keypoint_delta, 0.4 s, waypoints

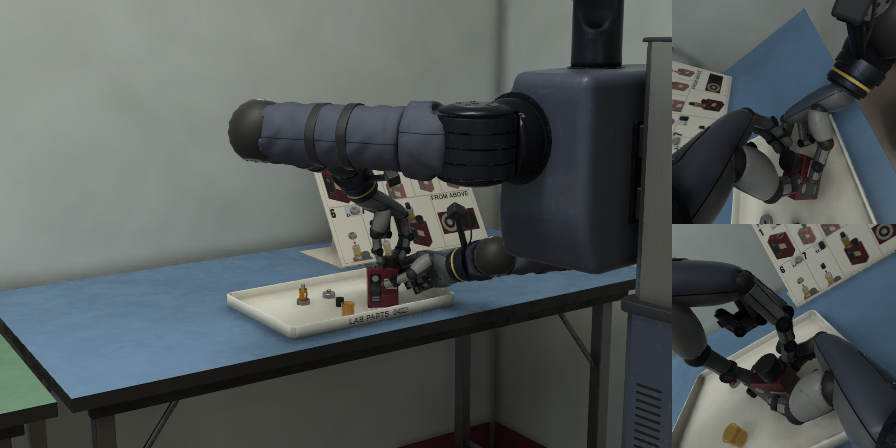R 88 480 1745, -91 42 -2, -2 0 100, 23, tips 16 27 124, 25 64 126, 6 65 124, -10 43 56, -22 42 51. L 93 430 1744, 0 100 0, -72 -1 -70, 34, tips 15 -22 124, 24 -72 125, 6 -71 125, -10 -40 66, -21 -39 60. Base. Camera 532, 0 21 98, 100 2 0

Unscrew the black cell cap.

R501500500499501515500501485t505531488i497483494m499488495r500499500l501499501 L500501499480500537520500463t500500500i500499500m500500500r500500500l499500500 B500500500
